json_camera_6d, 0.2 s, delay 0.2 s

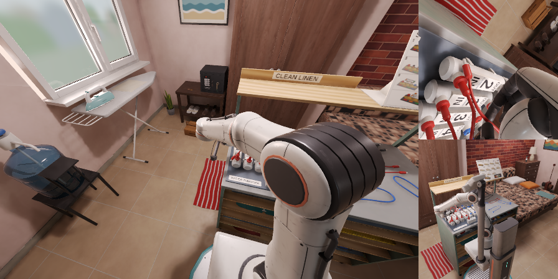R 198 23 753, 95 18 25, -25 -1 97, 0, tips 24 53 155, 26 76 158, 9 61 100, -14 57 89, -30 56 80. Base. Head 14 43. Camera 1541, 0 -73 -69
{"arm": {"position": [0.198, 0.023, 0.753], "rotation": [-0.174, 0.984, -0.031, -0.248, -0.013, 0.969], "gripper": 0.000, "thumb": [0.024, 0.053, 0.155], "index": [0.026, 0.076, 0.158], "middle": [0.009, 0.061, 0.100], "ring": [-0.014, 0.057, 0.089], "little": [-0.030, 0.056, 0.080]}, "base": [0.000, 0.000, 0.000], "head": [0.236, 0.757]}

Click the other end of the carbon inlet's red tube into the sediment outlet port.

{"arm": {"position": [0.198, 0.023, 0.753], "rotation": [-0.174, 0.984, -0.032, -0.249, -0.012, 0.969], "gripper": 0.000, "thumb": [0.025, 0.061, 0.152], "index": [0.027, 0.068, 0.153], "middle": [0.009, 0.061, 0.093], "ring": [-0.014, 0.058, 0.083], "little": [-0.030, 0.057, 0.075]}, "base": [0.000, 0.000, 0.000], "head": [0.236, 0.757]}
